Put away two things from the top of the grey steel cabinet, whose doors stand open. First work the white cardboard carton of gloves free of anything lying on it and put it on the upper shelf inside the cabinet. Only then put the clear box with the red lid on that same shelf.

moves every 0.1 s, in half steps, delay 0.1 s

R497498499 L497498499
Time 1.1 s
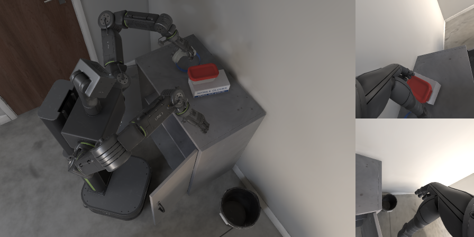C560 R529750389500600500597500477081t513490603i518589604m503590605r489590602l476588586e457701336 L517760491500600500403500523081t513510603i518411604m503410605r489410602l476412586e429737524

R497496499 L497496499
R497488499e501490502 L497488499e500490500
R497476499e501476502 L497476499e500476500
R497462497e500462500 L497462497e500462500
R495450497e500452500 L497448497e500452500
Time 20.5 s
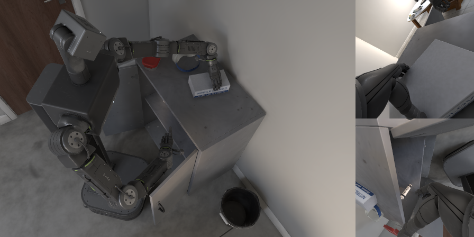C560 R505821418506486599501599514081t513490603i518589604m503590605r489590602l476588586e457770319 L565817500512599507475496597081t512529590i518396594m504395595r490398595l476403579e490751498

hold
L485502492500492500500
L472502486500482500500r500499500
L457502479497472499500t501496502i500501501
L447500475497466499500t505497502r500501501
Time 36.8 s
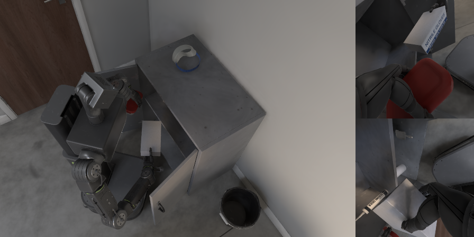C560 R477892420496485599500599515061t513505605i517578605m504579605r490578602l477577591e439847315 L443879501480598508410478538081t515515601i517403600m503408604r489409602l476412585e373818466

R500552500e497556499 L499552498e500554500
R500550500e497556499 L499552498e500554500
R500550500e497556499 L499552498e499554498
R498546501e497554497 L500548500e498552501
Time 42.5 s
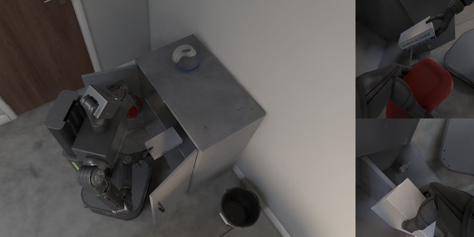C560 R478913432576485563511599510061t512505605i517579605m503579606r489578602l477579590e443873335 L443896501480598508410478538081t514514601i518404600m503408604r489409602l476411585e373837467

R503500501
hold
R502498499
hold
hold
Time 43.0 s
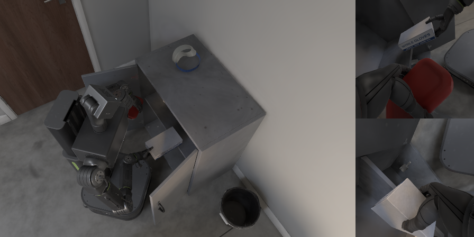C560 R478913432576485563511599510061t512505605i517579605m503579606r489578602l477579590e444873335 L443896501480598508410478538081t514514601i518404600m503408604r489409602l476411585e373837467

R503498501
R518502511501504497500l499500500
R539508523501510497500
R567516537501516497500
R591522543501520497500l500499501e521502582
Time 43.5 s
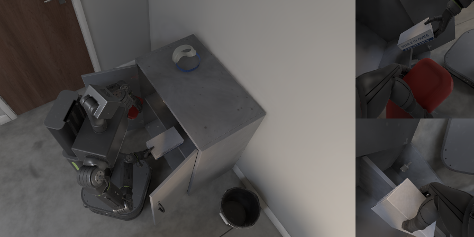C560 R481914434577485562511599509061t512505605i517579605m503579606r489578602l477580590e444873337 L443896501480598508410478538081t514514601i518404600m503408604r489409602l476411585e373837467

R609522537502520499500e533494580
R621522521500516500500e537486566
R627516495t498518499m501492499l501501500e530488539 Lt495484503m499505501r501509502l501503502
R625514475l501495502
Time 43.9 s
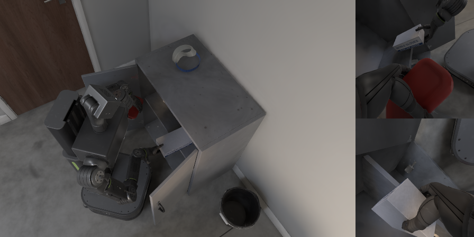C560 R497918440583485553513599508061t512505605i517579605m503579606r489578602l477579590e448873349 L443896501480598508410478538081t514514601i518404600m503408604r489409602l476411585e373837467

R611510465l500501500
R592510467l500499500e516492503
R566514476e501498510
R541520484500500500500e491504516
